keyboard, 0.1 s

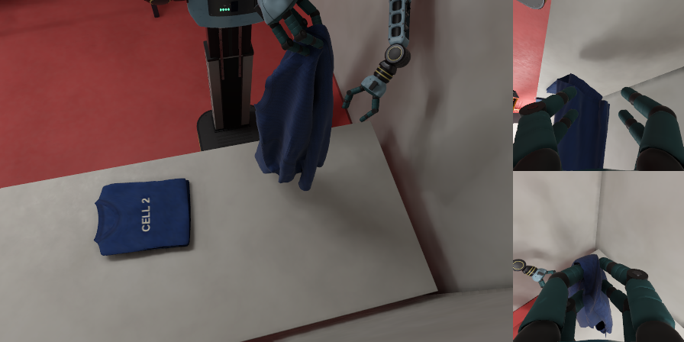R 138 542 498, 71 56 -44, -47 -10 -88, 0, tips 17 -8 132, 19 7 133, -19 7 132, -19 -5 132. L 401 1041 656, -47 71 -53, 74 0 -67, 60, tips 19 38 131, 19 -38 131, -19 -38 131, -19 38 131. Base. Camera 1362, 5 93 38, 100 -5 0

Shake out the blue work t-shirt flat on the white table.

-
